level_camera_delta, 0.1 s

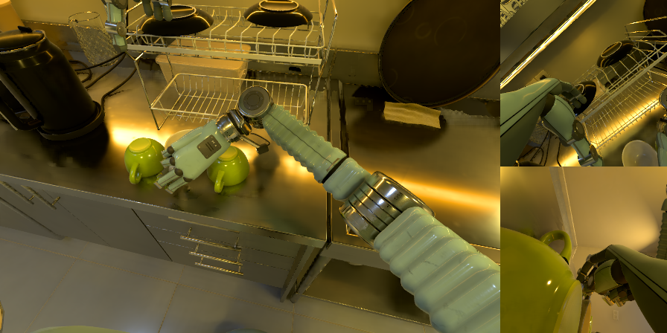R -179 414 338, -64 63 45, -55 5 -83, 0, tips 16 85 124, 25 100 127, 6 95 127, -10 64 58, -22 63 51. L -169 129 408, 0 100 0, -22 0 -98, 108, tips 16 -23 126, 25 -155 127, 6 -155 127, -11 -156 122, -28 -156 103. Camera 457, 0 76 65, 100 0 0

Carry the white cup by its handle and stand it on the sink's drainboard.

R500496499510496500501t502517492i497485495m500492496r500501500l501500500 L500500500500500500500
